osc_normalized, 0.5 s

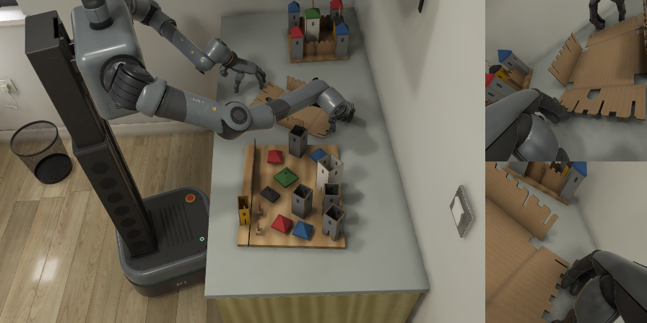R 731 -164 16, 0 0 -100, 76 65 0, 46, tips 17 15 123, 26 77 124, 6 78 124, -15 79 121. L 489 123 35, 0 0 -100, -100 6 0, 85, tips 16 5 123, 28 -93 126, 6 -100 125, -17 -99 121. Base. Camera 155 -1202 1232, 13 63 -77, 95 -29 -8

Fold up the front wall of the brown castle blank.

[-0.003, 0.001, 0.001, 0.000, 0.000, 0.000, 0.03, 0.000, 0.000, 0.000, 0.000, 0.000, 0.000, 0.000, 0.000, 0.000, 0.000, 0.000, 0.000, 0.174, -0.197, 0.170, 0.000, 0.000, 0.000, -0.92, 0.000, 0.000, 0.000, 0.005, -0.044, -0.013, 0.000, 0.008, -0.002, 0.000, 0.000, 0.000, 0.000, 0.000, 0.000]
